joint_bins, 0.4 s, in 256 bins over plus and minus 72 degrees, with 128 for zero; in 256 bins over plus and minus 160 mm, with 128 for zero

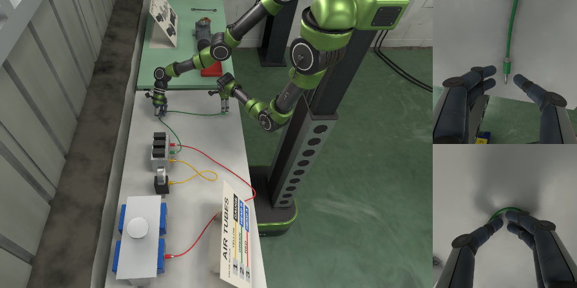R joints 5 33 31 48 -60 86, 638 -196 868, 0 5 -100, -41 -91 -5, 4, tips 0 -11 145, 12 9 147, -12 10 147. L joints -60 7 79 20 -55 148, 287 -204 910, -5 6 -100, 7 -100 -6, 27, tips 0 22 145, 12 -22 146, -12 -22 147. Torso joints 822. Base. Camera 447 934 2057, -7 -61 -79, -100 6 4

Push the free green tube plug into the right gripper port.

128 128 128 128 128 128 8 128 129 129 128 127 127 128 128 128 129 129 122 129 134 127 55 128 128 128 128 128 128 128 128 128 128 128 128 128
